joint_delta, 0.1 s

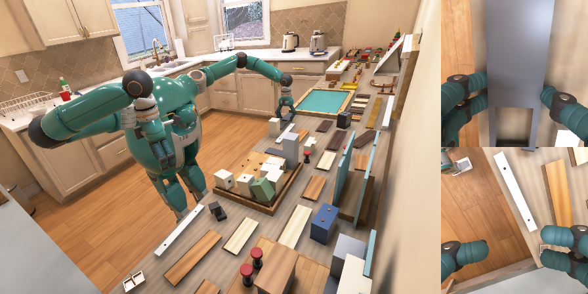R joints 92 91 -56 105 -70 107 -119, 398 -361 279, 0 -1 -100, 93 -36 0, 43, tips 0 -31 130, 12 30 131, -12 30 130. L joints 74 94 -89 82 -73 64 0, 413 566 19, 1 0 -100, 100 -1 1, 45, tips 0 32 145, 12 -30 147, -12 -30 146. Torso joints 477. Base. Camera 897 -688 639, -55 66 -51, 81 57 -13

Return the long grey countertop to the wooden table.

R500500500500500500501501t500500500i500500500m500500500 L495493499491502497494485t500485496i500511498m500512497
